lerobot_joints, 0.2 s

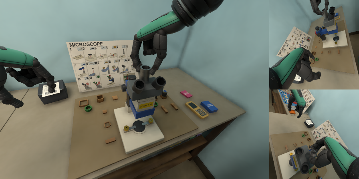R joints 141 63 -93 120 110 -72 19, 431 -125 314, 2 0 -100, 73 69 1, 22, tips 14 28 124, 24 66 125, 6 64 125, -9 40 59, -21 39 54. L joints 128 72 -87 124 108 -71 8, 430 162 262, 0 1 -100, -66 75 0, 34, tips 15 -13 124, 15 -80 126, 6 -44 74, -10 -40 66, -21 -39 59. Torso joints 182. Base. Head -14 26. Camera 183 -23 440, 76 -22 -61, -24 -97 5
{"right_j1.pos": 141.0, "right_j2.pos": 62.9, "right_j3.pos": -93.0, "right_j4.pos": 120.5, "right_j5.pos": 109.6, "right_j6.pos": -71.9, "right_j7.pos": 18.6, "right_grip.pos": 23, "right_thumb_x.pos": 14.4, "right_thumb_y.pos": 28.2, "right_thumb_z.pos": 124.2, "right_index_x.pos": 24.0, "right_index_y.pos": 66.0, "right_index_z.pos": 125.4, "right_middle_x.pos": 5.7, "right_middle_y.pos": 64.4, "right_middle_z.pos": 125.5, "right_ring_x.pos": -9.5, "right_ring_y.pos": 39.6, "right_ring_z.pos": 59.0, "right_little_x.pos": -21.0, "right_little_y.pos": 39.4, "right_little_z.pos": 53.6, "left_j1.pos": 127.7, "left_j2.pos": 72.2, "left_j3.pos": -87.0, "left_j4.pos": 124.5, "left_j5.pos": 107.7, "left_j6.pos": -71.3, "left_j7.pos": 7.6, "left_grip.pos": 36, "left_thumb_x.pos": 15.3, "left_thumb_y.pos": -12.9, "left_thumb_z.pos": 124.1, "left_index_x.pos": 14.8, "left_index_y.pos": -80.5, "left_index_z.pos": 125.6, "left_middle_x.pos": 6.1, "left_middle_y.pos": -43.7, "left_middle_z.pos": 74.1, "left_ring_x.pos": -10.1, "left_ring_y.pos": -40.1, "left_ring_z.pos": 66.1, "left_little_x.pos": -21.1, "left_little_y.pos": -39.1, "left_little_z.pos": 59.3, "t1.pos": 182.2, "forward.pos": 0.0, "left.pos": 0.0, "turn_left.pos": 0.0, "pan.pos": -14.3, "tilt.pos": 25.9}

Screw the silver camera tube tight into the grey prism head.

{"right_j1.pos": 147.6, "right_j2.pos": 58.3, "right_j3.pos": -96.7, "right_j4.pos": 125.3, "right_j5.pos": 97.9, "right_j6.pos": -79.3, "right_j7.pos": 52.7, "right_grip.pos": 7, "right_thumb_x.pos": 16.4, "right_thumb_y.pos": 43.9, "right_thumb_z.pos": 120.0, "right_index_x.pos": 22.6, "right_index_y.pos": 57.4, "right_index_z.pos": 123.2, "right_middle_x.pos": 5.4, "right_middle_y.pos": 55.2, "right_middle_z.pos": 122.2, "right_ring_x.pos": -9.5, "right_ring_y.pos": 40.6, "right_ring_z.pos": 57.0, "right_little_x.pos": -21.0, "right_little_y.pos": 40.4, "right_little_z.pos": 51.6, "left_j1.pos": 127.6, "left_j2.pos": 72.3, "left_j3.pos": -87.0, "left_j4.pos": 124.5, "left_j5.pos": 107.6, "left_j6.pos": -71.3, "left_j7.pos": 7.5, "left_grip.pos": 36, "left_thumb_x.pos": 15.4, "left_thumb_y.pos": -12.8, "left_thumb_z.pos": 124.1, "left_index_x.pos": 14.8, "left_index_y.pos": -80.6, "left_index_z.pos": 125.6, "left_middle_x.pos": 6.1, "left_middle_y.pos": -43.7, "left_middle_z.pos": 73.7, "left_ring_x.pos": -10.2, "left_ring_y.pos": -40.1, "left_ring_z.pos": 66.2, "left_little_x.pos": -20.8, "left_little_y.pos": -39.3, "left_little_z.pos": 58.9, "t1.pos": 182.4, "forward.pos": -0.1, "left.pos": 0.0, "turn_left.pos": 0.0, "pan.pos": -14.2, "tilt.pos": 25.9}
